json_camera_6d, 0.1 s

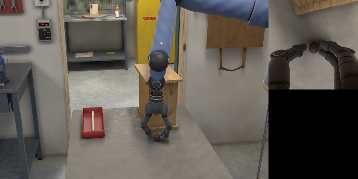R 106 215 1649, 2 94 33, 100 1 -8, 35, tips 0 -29 176, 15 28 178, -15 28 178. Base. Camera 797, -1 -94 -34
{"arm": {"position": [0.106, 0.215, 1.649], "rotation": [0.079, -0.336, 0.939, 0.997, 0.007, -0.082], "gripper": 0.035, "thumb": [0.000, -0.029, 0.176], "index": [0.015, 0.028, 0.178], "middle": [-0.015, 0.028, 0.178]}, "base": [0.000, 0.000, 0.000]}

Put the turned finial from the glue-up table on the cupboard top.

{"arm": {"position": [0.106, 0.214, 1.649], "rotation": [0.082, -0.335, 0.938, 0.996, 0.007, -0.085], "gripper": 0.029, "thumb": [0.000, -0.025, 0.176], "index": [0.015, 0.024, 0.178], "middle": [-0.015, 0.023, 0.178]}, "base": [0.000, 0.000, 0.000]}
